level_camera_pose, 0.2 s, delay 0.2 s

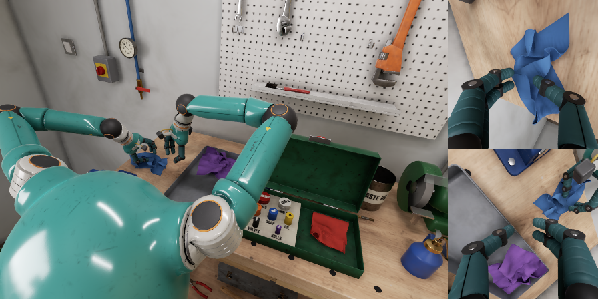R -168 524 741, -28 95 16, -56 -29 78, 28, tips 0 -23 146, 12 22 146, -12 22 147. L -303 611 860, 34 80 48, -45 59 -67, 29, tips 0 24 146, 12 -22 147, -12 -22 147. Base. Camera 665, 3 55 83, 100 -5 0
R458631435472595516444471578028t500500500i500500500m500500500 L424653465534580548455559433029t500500500i500500500m500500500 B500500500

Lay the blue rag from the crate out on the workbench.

R458631435472595516444471578029m500501500 L425653467534580549455559433029i500499500
